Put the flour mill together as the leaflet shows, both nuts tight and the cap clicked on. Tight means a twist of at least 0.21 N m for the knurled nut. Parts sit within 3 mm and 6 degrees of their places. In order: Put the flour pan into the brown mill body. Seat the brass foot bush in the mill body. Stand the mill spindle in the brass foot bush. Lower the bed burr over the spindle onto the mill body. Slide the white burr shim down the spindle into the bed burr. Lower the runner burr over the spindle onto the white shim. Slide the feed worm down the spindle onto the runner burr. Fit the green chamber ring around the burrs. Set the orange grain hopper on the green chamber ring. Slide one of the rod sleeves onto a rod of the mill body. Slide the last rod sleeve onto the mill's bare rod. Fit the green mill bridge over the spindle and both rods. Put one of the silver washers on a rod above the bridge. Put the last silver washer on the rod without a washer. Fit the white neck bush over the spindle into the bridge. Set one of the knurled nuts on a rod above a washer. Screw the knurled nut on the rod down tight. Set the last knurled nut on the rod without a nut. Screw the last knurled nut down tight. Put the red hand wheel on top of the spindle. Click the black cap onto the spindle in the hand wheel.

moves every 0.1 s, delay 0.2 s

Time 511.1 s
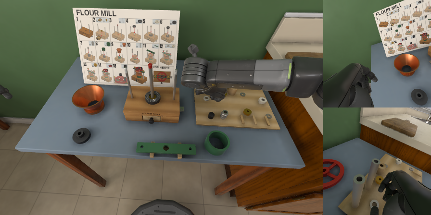C552 R546614356496594534599500511020t517523607i517572607m506544574r490540566l479539560e588550300 L401572307525597505520500402044t515494624i515413626m506456574r490460566l479461560e366569221 E504545

hold
hold
hold
R501500500
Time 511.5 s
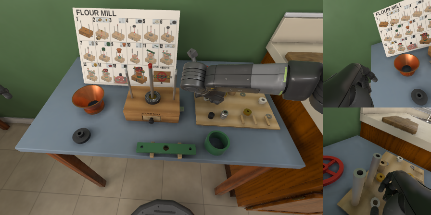C552 R546616355496594534599500511020t517523607i517572607m506544574r490540566l479539560e588550300 L401572307525597505520500402044t515494624i515413626m506456574r490460566l479461560e366569221 E504545

R501502500
R501504500
R500505499
R501505499
R501505499
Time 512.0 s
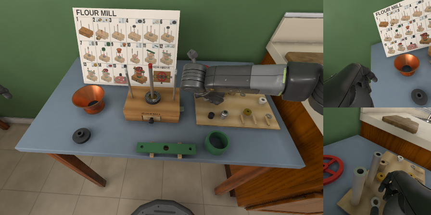C552 R546618356496594534599500511020t517523607i517572607m506544574r490540566l479539560e588551300 L401572307525597505520500402044t515494624i515413626m506456574r490460566l479461560e365569221 E504545

R501506500
R501506500
R501506499
R501505499
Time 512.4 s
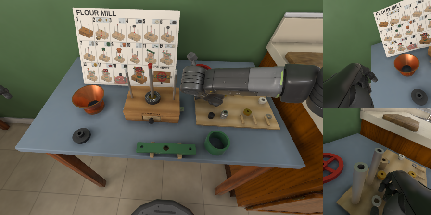C552 R546620356496594534599500511020t517523607i517572607m506544574r490540566l479539560e587552300 L401572307525597505520500402044t515494624i515413626m506456574r490460566l479461560e365569221 E504545

R500504499
R500502500
R500501499499500500500
R501499499500500500500
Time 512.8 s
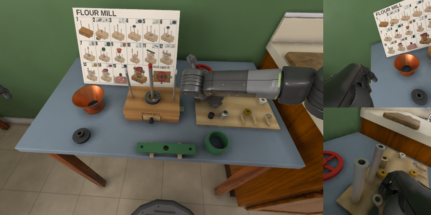C552 R546622356496594534599500511020t517523606i517572607m506544574r490540566l479539560e587553300 L401572307525597505520500402044t515494624i515413626m506456574r490460566l479461560e366569221 E504545

hold
R501499500
Rt500499500
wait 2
Rt500502500i500498500
R500499499499500500500t500505500i500495500
hold
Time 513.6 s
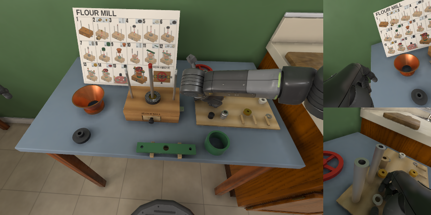C552 R546622356496594535599500511021t517522606i517572607m506544574r490540566l479539560e587553300 L401572307525597505520500402044t515494624i515413626m506456574r490460566l479461560e366569221 E504545

Ri500495500
Rt500502500i500495500
Ri500495500
Rt501502500i501495500
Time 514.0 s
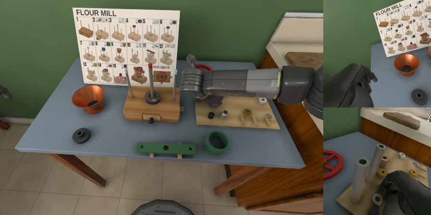C552 R546622355496594534599500511014t517527606i517567608m506544574r490540566l479539560e587553300 L401572307525597505520500402044t515494624i515413626m506456574r490460566l479461560e366569221 E504545

Rt500502500i500499500
R501500500t500501499i500498499m500500499l500500499
Rt500503498i501497498m500500497r500500497l500500497
Rl501500497
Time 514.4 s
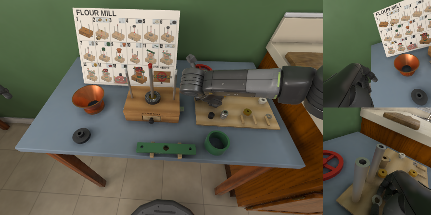C552 R546622355496594534599500511010t517528607i518563608m506544574r490540566l479539560e587553300 L401572307525597505520500402044t515494624i515413626m506456574r490460566l479461560e366569221 E504545

Rt500503499i501496498m500500497r500500497
R501501499t499501500i500496499m500500497r500500497l501501498
Rm500500497l500501498
Rr500501498
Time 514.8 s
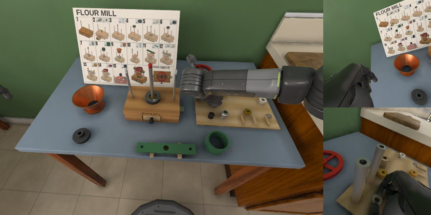C552 R546622356496594534599500511010t518529606i518563608m506544570r490540563l479539557e587553300 L401572307525597505520500402044t515494624i515413626m506456574r490460566l479461560e366569221 E504545

hold
Rt499502499i501495498m500500499
Rr499501499l500501499
Rm500500498r499501498
Rl500501498
Rm500500498r500501498
hold
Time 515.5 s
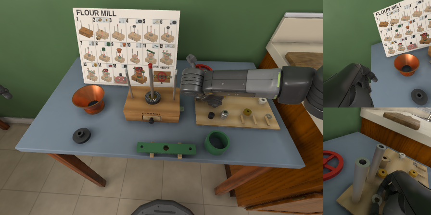C552 R546622356496594534599500511010t518529606i518563608m506544566r490542559l478541553e587553300 L401572307525597505520500402044t515494624i515413626m506456574r490460566l479461560e366569221 E504545

R501498500i501494498
R501495500
R501491500
R501488499t499501499i501496498
R498483496500499501500m500500501r500499501l500500501
